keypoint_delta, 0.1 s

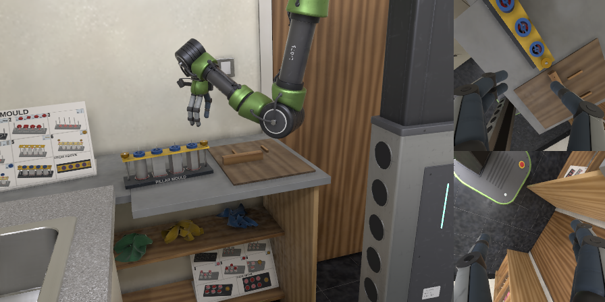R 559 480 1106, -20 95 23, -74 -30 60, 126, tips 0 -75 146, 12 74 147, -12 74 147. L -107 302 1226, -9 99 9, 38 -5 92, 69, tips 0 44 145, 12 -43 147, -12 -43 147. Base. Camera 1384, -2 33 94, 100 6 0

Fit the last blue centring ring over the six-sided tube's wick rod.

R500500500t500500500i500500500m500500500 L515483487500498506496499498t500501501m500500500 B500500500
